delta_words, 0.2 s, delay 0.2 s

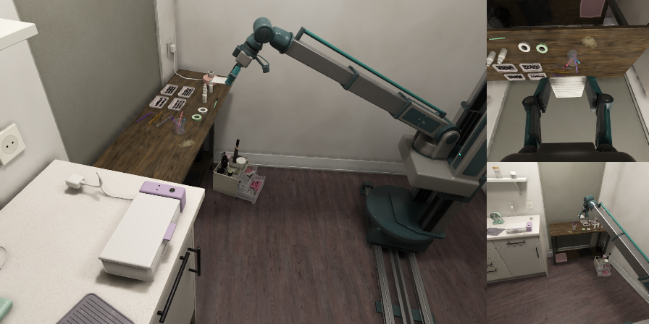R -7 548 1184, -46 88 7, -17 0 -99, 51. Base. Camera 1598, 5 64 77, 100 -8 0

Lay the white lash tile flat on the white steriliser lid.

R right 0 tipaway 0 close 4 B500536500
